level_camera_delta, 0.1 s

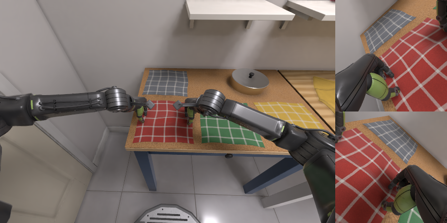R 91 493 408, -8 100 -1, -14 0 99, 22, tips 15 16 124, 15 63 126, 6 44 75, -10 40 66, -22 40 59. L -108 493 414, 8 100 -1, -20 1 -98, 16, tips 15 -22 125, 15 -63 126, 7 -44 75, -10 -40 66, -22 -39 59. Base. Head 2 48. Camera 1309, 0 74 67, 100 0 0

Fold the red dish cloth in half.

R500501500500500500496t500503500i500495500m500500500r500500499l500500500 L500501501500500500492t500496499i501506500m500500500r500500500l501500499 E500499
